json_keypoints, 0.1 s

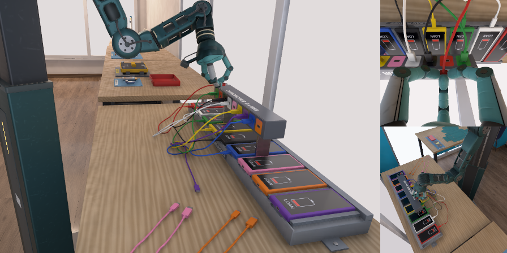R 432 -270 193, 37 -20 -91, 82 53 22, 7, tips 0 -17 137, 15 9 137, 1 -1 131. Base. Camera -324 -898 412, 65 67 -36, 73 -69 4
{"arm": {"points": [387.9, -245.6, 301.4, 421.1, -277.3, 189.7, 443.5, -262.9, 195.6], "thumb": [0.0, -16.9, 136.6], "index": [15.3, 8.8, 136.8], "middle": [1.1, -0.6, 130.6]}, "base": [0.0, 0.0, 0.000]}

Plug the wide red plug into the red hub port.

{"arm": {"points": [389.1, -246.0, 300.9, 423.9, -275.4, 189.4, 440.4, -264.9, 193.6], "thumb": [0.0, -10.9, 132.6], "index": [5.3, 5.8, 130.8], "middle": [0.1, 0.3, 131.6]}, "base": [0.1, 0.0, 0.000]}
